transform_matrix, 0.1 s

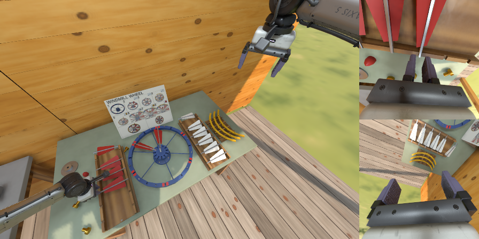R 616 -287 605, 0 0 -100, 55 83 -1, 94. L 371 433 73, 0 0 -100, -91 -41 0, 18. Base. Head -3 52. Camera 235 -4 821, 62 -4 -78, -6 -100 0
right matrix: -0.834 0.552 -0.003 0.616 0.552 0.834 -0.004 -0.287 0.000 -0.005 -1.000 0.605; gripper: 0.094
left matrix: 0.413 -0.911 0.002 0.371 -0.911 -0.413 0.002 0.433 -0.001 -0.003 -1.000 0.073; gripper: 0.018
base: 0.000 0.000 0.000
head: -0.057 0.899

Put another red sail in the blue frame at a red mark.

right matrix: -0.834 0.552 -0.003 0.616 0.552 0.834 -0.005 -0.287 0.000 -0.005 -1.000 0.605
left matrix: 0.412 -0.911 0.002 0.371 -0.911 -0.412 0.002 0.432 -0.001 -0.003 -1.000 0.067
